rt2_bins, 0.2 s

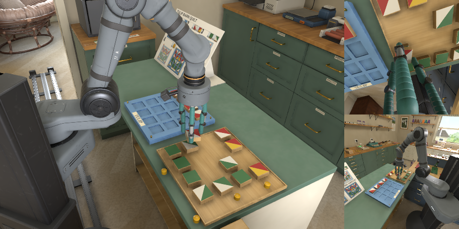R 290 -369 73, 0 0 -100, -27 -96 0, 54. Base. Camera -411 -568 671, 76 29 -58, 36 -93 0

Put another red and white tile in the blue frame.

0 157 152 129 129 129 90 166 128 128 128
